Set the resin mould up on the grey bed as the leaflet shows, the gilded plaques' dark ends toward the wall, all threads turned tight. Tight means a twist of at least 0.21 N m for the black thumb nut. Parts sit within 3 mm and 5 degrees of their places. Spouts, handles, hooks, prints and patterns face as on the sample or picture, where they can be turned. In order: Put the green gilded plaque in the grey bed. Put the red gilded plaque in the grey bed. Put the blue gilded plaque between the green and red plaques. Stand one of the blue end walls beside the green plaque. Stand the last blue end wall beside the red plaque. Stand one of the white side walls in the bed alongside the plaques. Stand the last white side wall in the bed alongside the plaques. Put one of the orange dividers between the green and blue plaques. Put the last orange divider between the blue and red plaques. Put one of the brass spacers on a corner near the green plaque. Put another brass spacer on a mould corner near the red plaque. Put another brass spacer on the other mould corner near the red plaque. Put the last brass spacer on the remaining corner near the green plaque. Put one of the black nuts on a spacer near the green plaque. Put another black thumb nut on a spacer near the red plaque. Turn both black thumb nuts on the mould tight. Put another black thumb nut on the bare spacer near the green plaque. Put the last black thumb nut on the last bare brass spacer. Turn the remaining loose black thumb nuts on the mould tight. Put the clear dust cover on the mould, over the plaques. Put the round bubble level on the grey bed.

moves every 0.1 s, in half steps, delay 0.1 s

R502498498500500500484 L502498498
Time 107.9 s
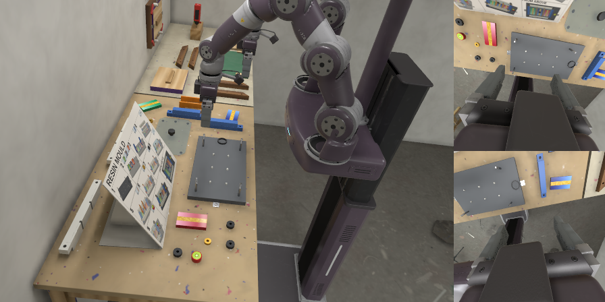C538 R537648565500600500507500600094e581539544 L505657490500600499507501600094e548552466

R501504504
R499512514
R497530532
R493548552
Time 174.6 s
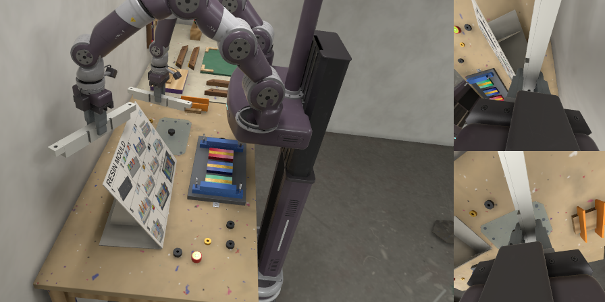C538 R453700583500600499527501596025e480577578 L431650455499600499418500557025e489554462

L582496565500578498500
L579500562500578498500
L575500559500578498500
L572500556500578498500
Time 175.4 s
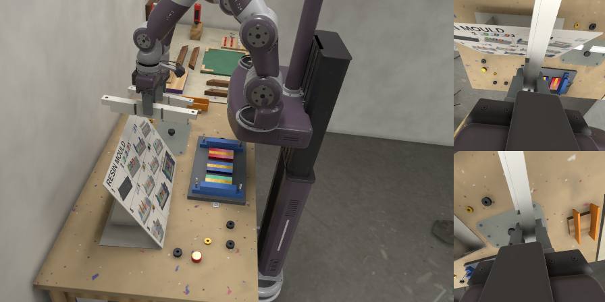C538 R453699584500600499523501597025e481576578 L462649481499600499520501598025e509540474

L553526550500578500500
L550540552500578500500
L549552556500578500500
L545566559500578498500
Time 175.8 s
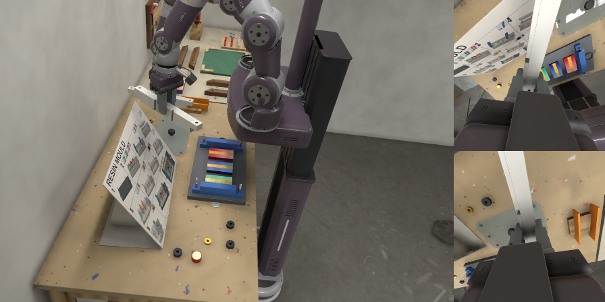C538 R453699584500600499523501597025e481577578 L473655492499600499571501570025e511541480

L542578560500578498500
L540584560500578500500
L540586560502578500500
L538584561502578500500
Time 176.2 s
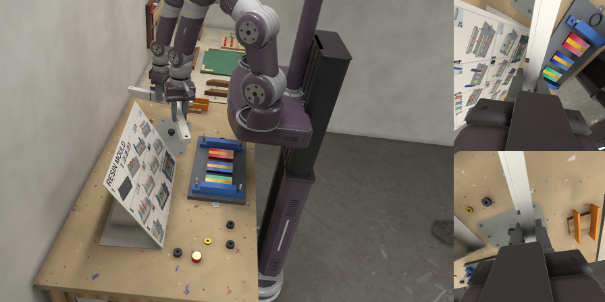C538 R453699584500600499523501597025e481577578 L482672505500600498598501518025e504550493

L536578559500576500500
L534568550500568500500
L530554541502556500500
L520536529502540500500
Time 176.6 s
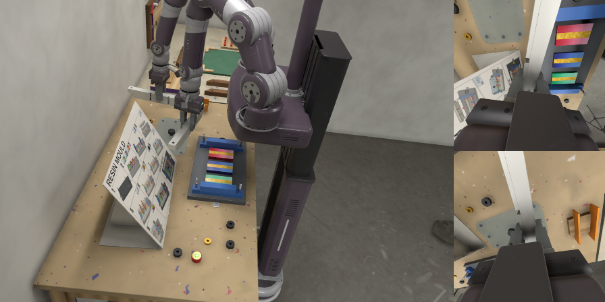C538 R453699584500600499523501597025e481576578 L489689518500600499593500464025e500564509

L513522517500524500500
L509510506500512500500
hold
hold
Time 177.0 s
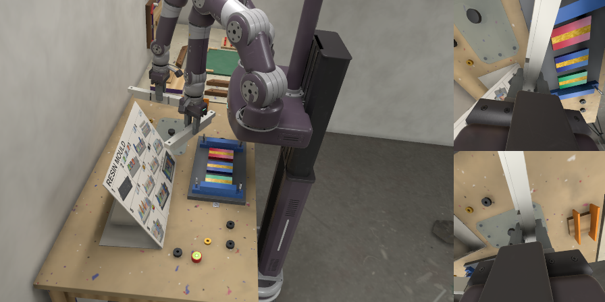C538 R453699584500600499523501597025e481576578 L492695523500600499584500445025e500569515

hold
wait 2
R503496495 L501498496
L501498494
hold
